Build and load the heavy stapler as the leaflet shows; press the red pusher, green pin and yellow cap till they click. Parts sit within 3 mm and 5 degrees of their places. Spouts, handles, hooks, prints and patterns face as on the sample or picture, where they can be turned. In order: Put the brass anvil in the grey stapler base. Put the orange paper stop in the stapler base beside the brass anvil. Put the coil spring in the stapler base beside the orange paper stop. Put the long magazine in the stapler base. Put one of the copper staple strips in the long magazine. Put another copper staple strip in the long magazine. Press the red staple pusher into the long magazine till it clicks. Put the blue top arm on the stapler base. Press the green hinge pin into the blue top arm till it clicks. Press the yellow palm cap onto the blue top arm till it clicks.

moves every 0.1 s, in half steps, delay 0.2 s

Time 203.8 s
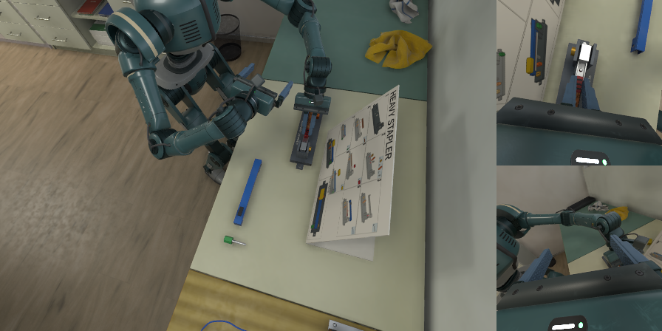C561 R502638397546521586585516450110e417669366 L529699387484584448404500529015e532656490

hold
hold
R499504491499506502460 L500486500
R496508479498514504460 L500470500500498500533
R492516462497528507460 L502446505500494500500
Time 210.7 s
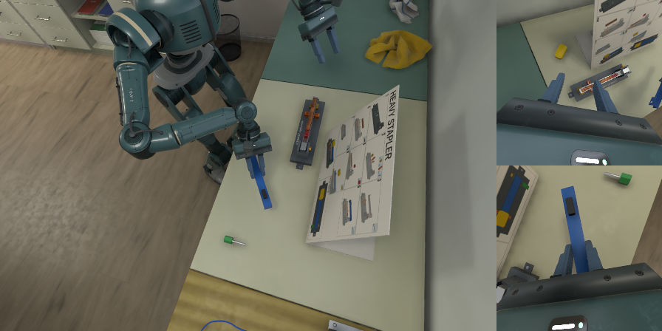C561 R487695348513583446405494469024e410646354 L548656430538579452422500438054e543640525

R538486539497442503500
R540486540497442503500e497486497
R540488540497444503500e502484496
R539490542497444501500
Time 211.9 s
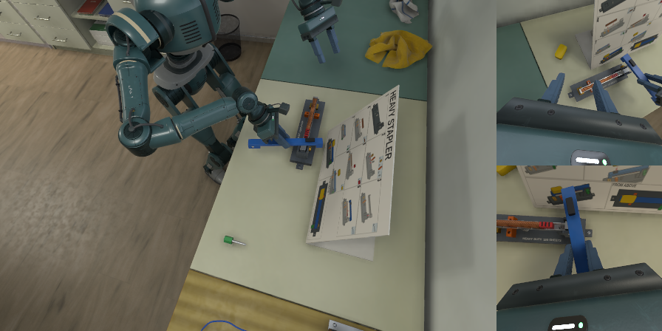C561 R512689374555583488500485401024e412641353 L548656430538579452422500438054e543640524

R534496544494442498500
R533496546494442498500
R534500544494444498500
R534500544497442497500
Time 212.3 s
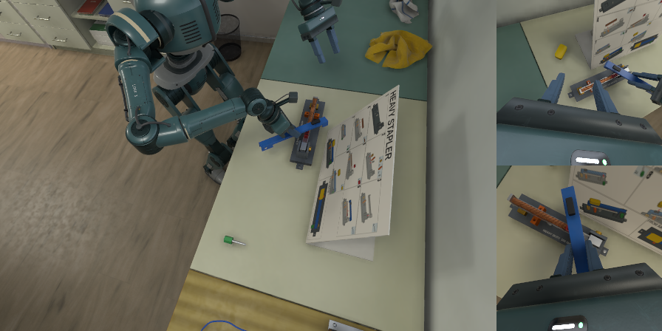C561 R520689384556582509541482410024e417640354 L548656430538579452422500438054e543640524

R529500545497442497500
R529500545497442497500
R528502542496442494500
R525504539498446495500
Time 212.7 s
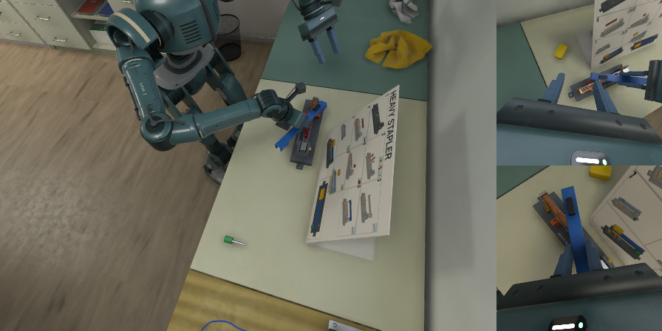C561 R527689393549582530573480435024e426642357 L548656430538579452422500438054e543640524

R521504533498454495500
R515504526497466497500
R511504515499480497500
R506502507501490498500
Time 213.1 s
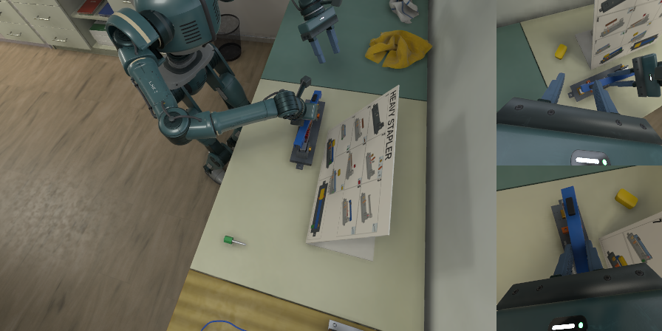C561 R532690400538581545591476466024e436644363 L548656430538579452422500438054e543640524

hold
R499498502500500500500
hold
hold
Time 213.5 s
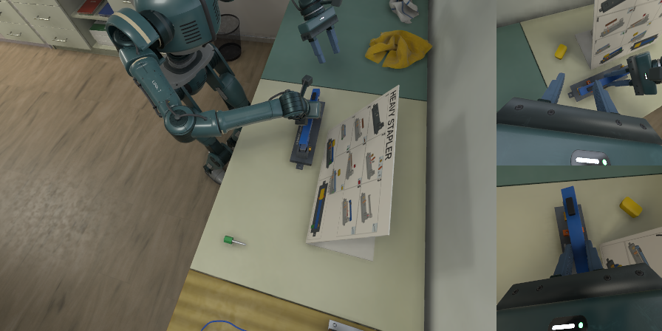C561 R533691402536581547593476472024e439645365 L548656430538579452422500438054e543640524

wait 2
R498500499
R497504501
R496510500500498500500
R495512502
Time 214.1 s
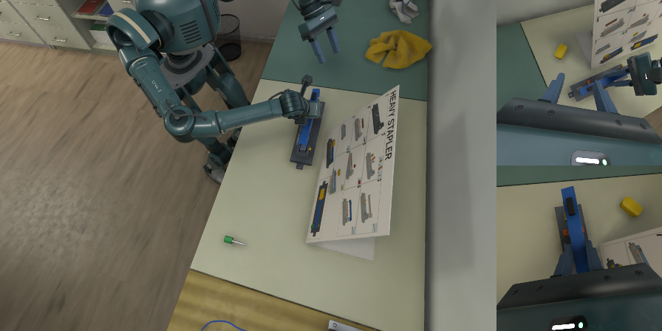C561 R533691402536581547593476471024e439645365 L548656430538579452422500438054e543640524

R497510501
R499508502497500501500
R500506500
R503502499500500500500
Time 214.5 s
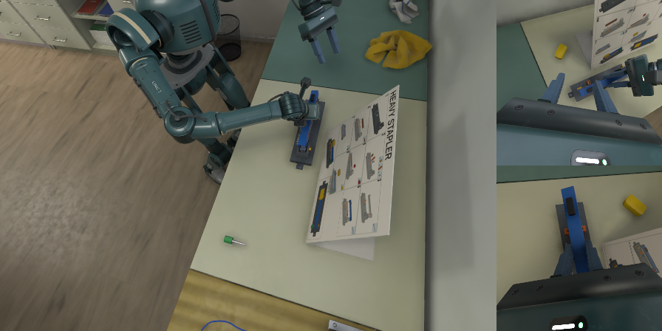C561 R532693402535581547593476472024e439646365 L548656430538579452422500438054e543640525

R505500498
R505500498504500502500
R504500500503500508500
R504500500505500515500
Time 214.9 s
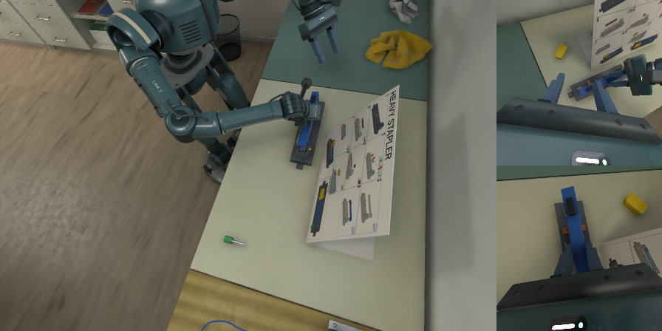C561 R533694402535582546593476472025e439646366 L548656430538579452422500438054e543640525

R504502502505500519500
R502502501505500519500
R500502500503500514500
R498502499501502507500
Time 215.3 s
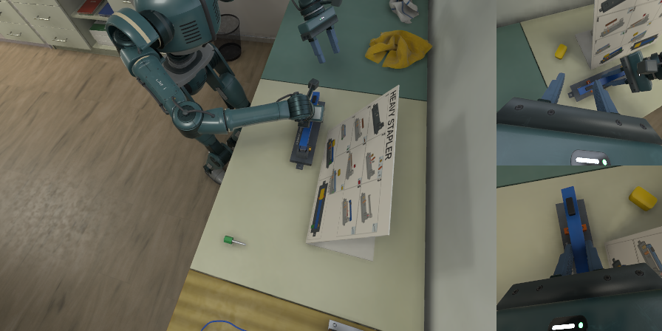C561 R533695402525584549595488471024e444645368 L548656430538579452422500438054e543640524

hold
R497500501
R497500501502502501500
R497500501501504503500
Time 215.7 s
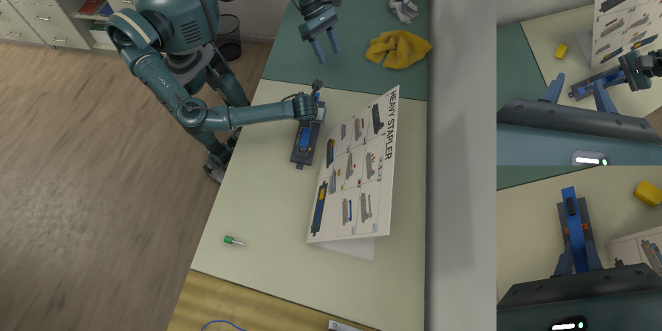C561 R533695402521584549595493471024e447645370 L548656430538579452422500438054e543640524

R497504501501502507500
R497506501504502510500
R500510500506500511500
R500510500506500507500
R500510500
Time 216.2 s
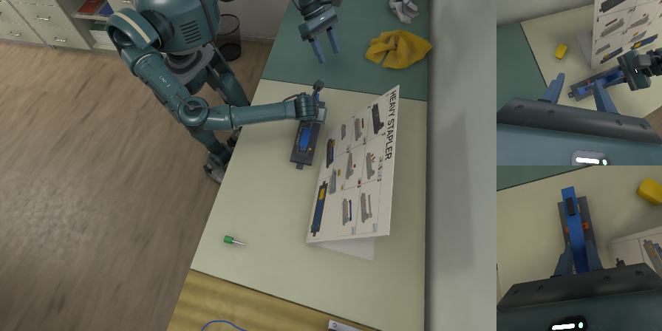C561 R533696402519585550596496471025e448645372 L548656430538579452422500438054e543640524

R499508497
R498508495
R499504493
hold
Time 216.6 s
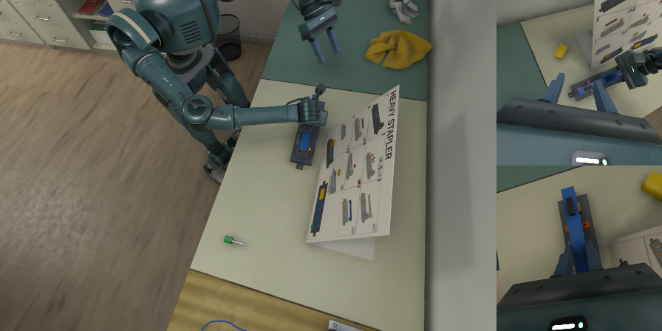C561 R533698402515584552596500471024e450646374 L548656430538579452422500438054e543640524

hold
hold
R498502499500500500510
R498502499500500500508
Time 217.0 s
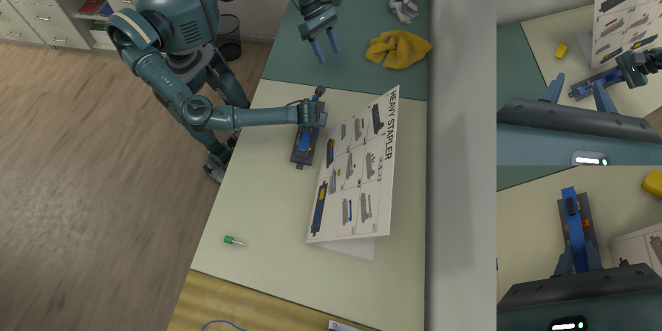C561 R533699401516583553596500471024e450646373 L548656430538579452422500438054e543640525

hold
R502500501
hold
hold
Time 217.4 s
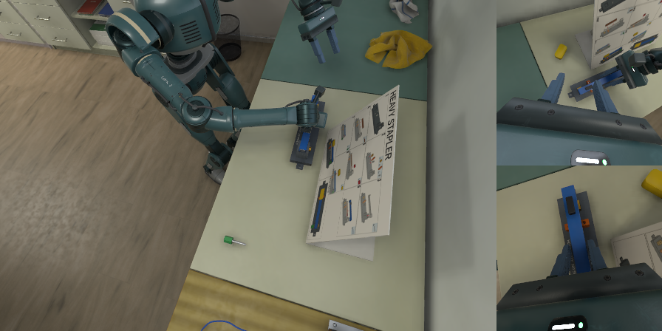C561 R533699401516583553596500471032e449646373 L548656430538579452422500438054e543640524

hold
R500486500
R498472499500502500508
R492458488500508500500
R484456476500516500500
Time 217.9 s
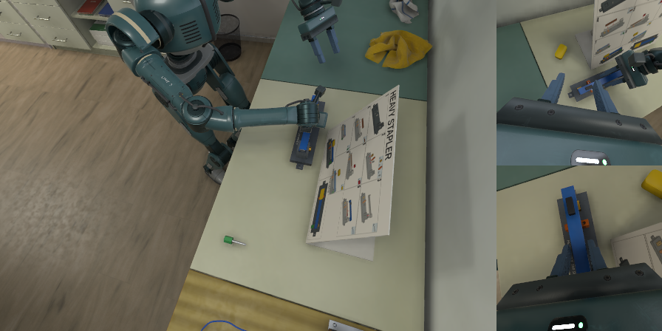C561 R533698401516583553596500471032e450646373 L548656430538579452422500438054e543640524

R472464454500526500500
R457476437500534500500
R447486424500538500500
R445490419502538501500
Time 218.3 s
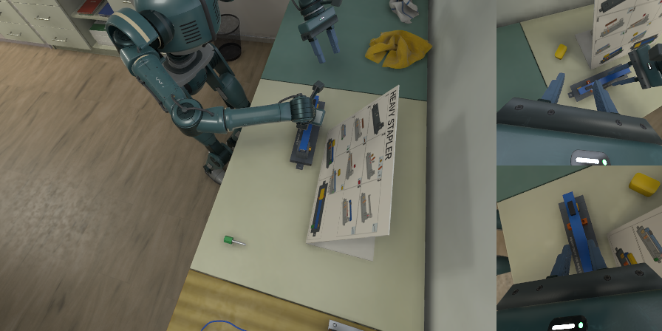C561 R531690398520584551593500464032e443642367 L548656430538579452422500438054e543640525

R446494417502538501500
R443496414500538500500
R440498415500538500500e410486472
R440498415500538500500
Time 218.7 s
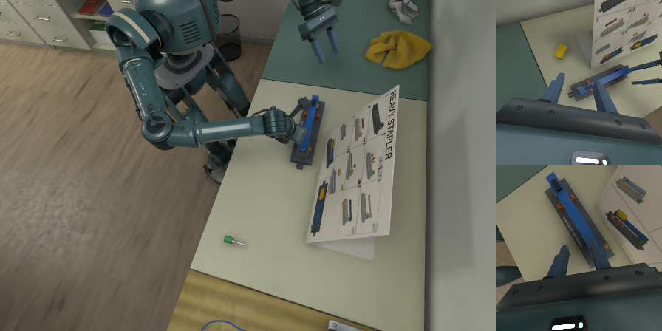C561 R519687380535583543578500437040e424641357 L548656430538579452422500438054e543640525

R441500413500538500500
R438502409499538502500
R438504409502538501500
R440504410500538500500
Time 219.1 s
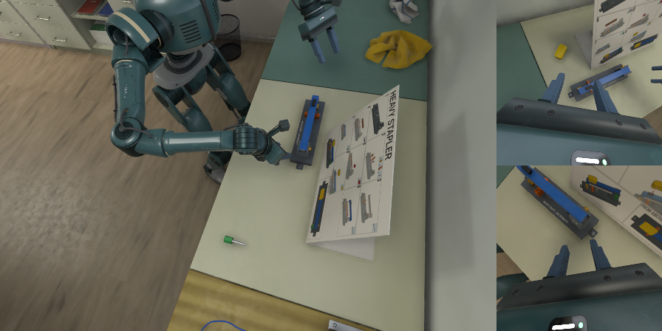C561 R506687362546583531557500418040e406639352 L548656430538579452422500438054e543640525

R438506409500538500500
R438508409500538500500
R436512409500538500500
R436512409500538500500
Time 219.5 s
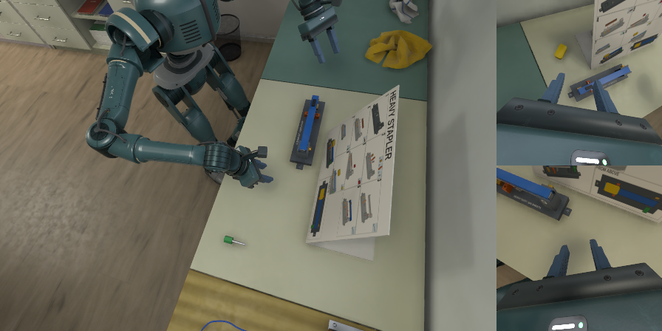C561 R493688343552583518532500405040e391637352 L548656430538579452422500438054e543640525

R435514411500538500500
R435518411500538500500
R438524409500538500500
R439528412500538500500
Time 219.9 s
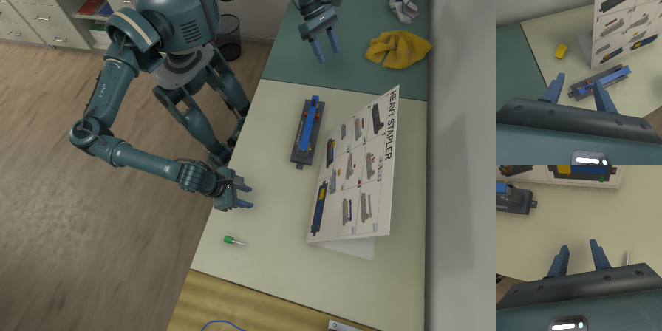C561 R479690324555583503505500400040e380636353 L548656430538579452422500438054e543640525

R443536423500536500500e486498503
R451542434499530502500e496498500
R470538457499518502500
R485532479500508500500
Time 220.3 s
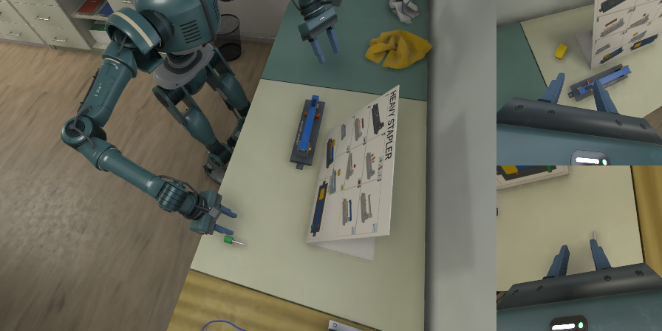C561 R466696307554583488478501402040e375636355 L548656430538579452422500438054e543640525

R495520496
hold
R502500501
hold
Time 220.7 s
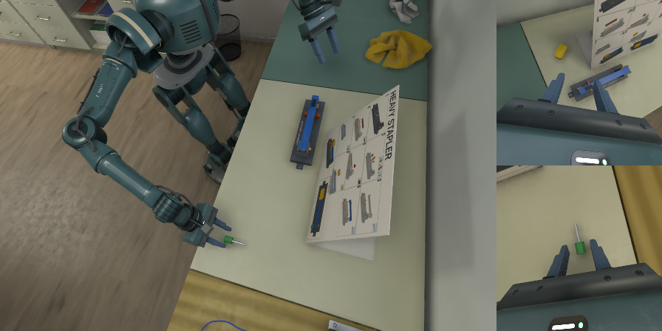C561 R461703301553583484470501405040e376637355 L548656430538579452422500438054e543640525

R500502500
R502510501
R501520503498498499500
R501530503
R500534500
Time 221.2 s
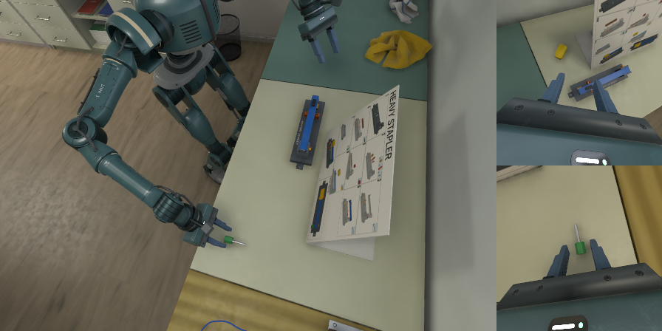C561 R462704301553583484470500405040e376637355 L548656430538579452422500438054e543640525

R500528500
R500520500
R500510500
hold
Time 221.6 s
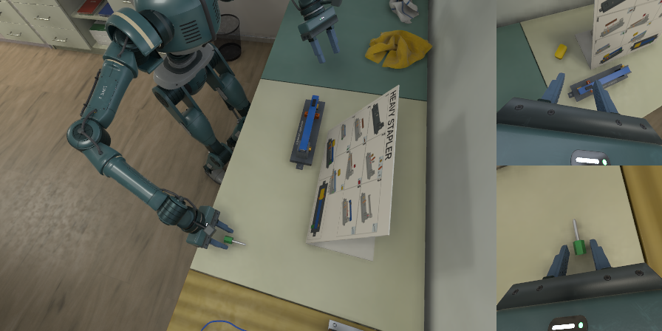C561 R462710301553583484471500404040e377640355 L548656430538579452422500438054e543640525

hold
R500500500500500500469
hold
hold
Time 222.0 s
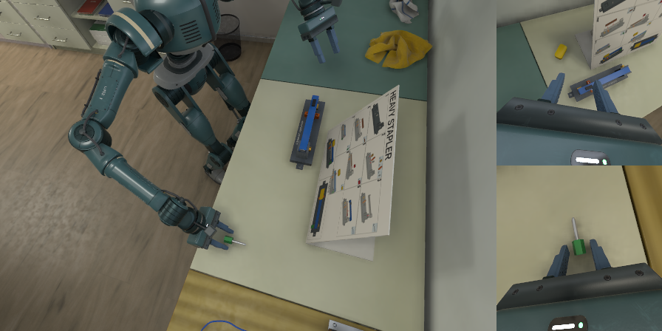C561 R462711301553583484471500404040e378640355 L548656430538579452422500438054e543640525

hold
hold
hold
hold
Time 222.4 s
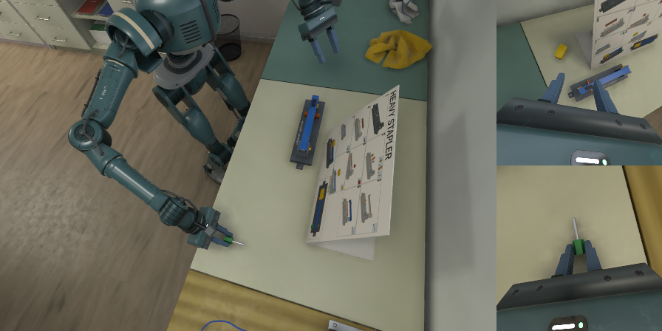C561 R462711301553583484471500404021e378640355 L548656430538579452422500438054e543640525

hold
R501488503
R503472508503500499500
R514458529507500499500
R523452555512500496500
R532460580515498495500
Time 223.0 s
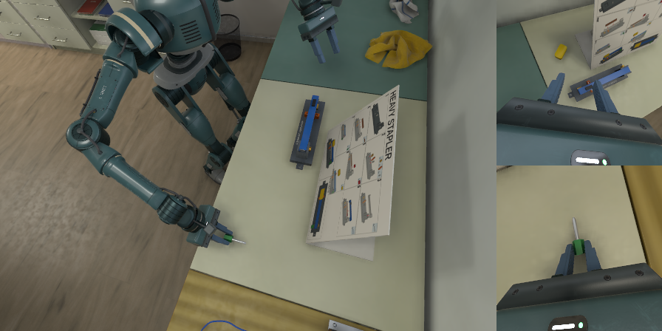C561 R462708302553583485471501404021e377639355 L548656430538579452422500438054e543640525

R539468594518500494500
R542480602519500495500
R545486605520500493500
R546492603518500492500
